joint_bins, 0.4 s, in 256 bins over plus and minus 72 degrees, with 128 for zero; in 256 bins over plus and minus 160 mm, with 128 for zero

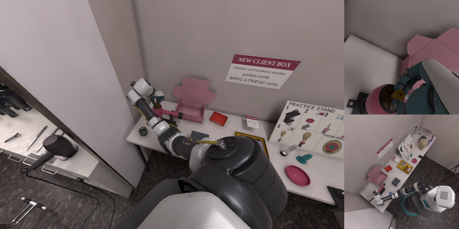R joints 38 11 72 -27 -97 66, 553 -414 205, 0 0 -100, 21 -98 0, 14, tips 16 31 124, 24 60 125, 6 60 124, -10 40 62, -21 39 56. Torso joints 455. Base. Head -45 47. Camera 49 -60 738, 48 -48 -73, -71 -71 0

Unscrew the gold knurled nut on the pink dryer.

112 149 154 187 148 60 1 128 128 128 128 127 128 128 128 129 128 128 126 128 128 127 128 128 128 128 128 128
